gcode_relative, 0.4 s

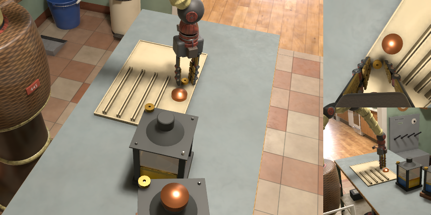R 618 324 32, 1 0 -100, -69 -72 -1, 39. Base. Camera 977 -569 881, -31 62 -72, 88 47 2

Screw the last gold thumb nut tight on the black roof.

G91 G1 X0.9 Y-0.2 Z-0.4 A0.1 B0.2 C0.0 S0.0
